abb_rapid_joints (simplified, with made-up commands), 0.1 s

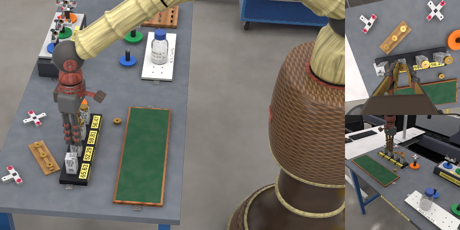R joints -15 55 18 51 0 55 24, 789 198 89, 1 0 -100, -16 -99 0, 21. Torso joints 212. Camera 529 1379 1231, -1 -75 -66, -100 -3 4
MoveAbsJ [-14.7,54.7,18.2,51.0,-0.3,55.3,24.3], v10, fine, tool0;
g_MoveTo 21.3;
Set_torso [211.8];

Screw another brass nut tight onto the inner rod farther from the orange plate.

MoveAbsJ [-14.7,54.7,18.2,51.0,-0.1,55.3,54.6], v10, fine, tool0;
g_MoveTo 11.4;
